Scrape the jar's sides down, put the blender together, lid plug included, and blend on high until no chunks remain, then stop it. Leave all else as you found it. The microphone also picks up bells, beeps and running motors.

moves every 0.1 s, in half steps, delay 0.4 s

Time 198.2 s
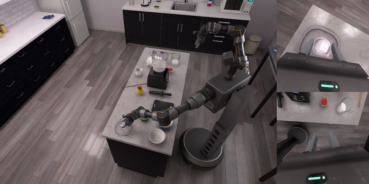C547 R647759647480596518502482598040e718700609 L449859473436577503505500600060e540781436

L499506498
L496514498
L496524498
L496528498
L498528497
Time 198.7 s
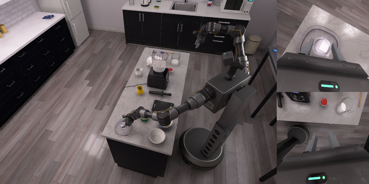C547 R646759647480596518502482598040e718700609 L449859472436577503505500600060e540781436

L499524498
L502522499
L502520499
L500518500
L501516502
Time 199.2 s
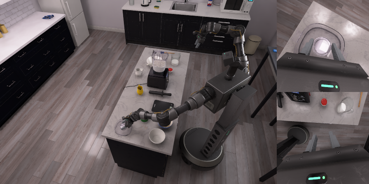C547 R646759647480596518502482598040e718700609 L448865472436577503505500600060e540786437

hold
L501512502
L500498500
L500486500
L500478500
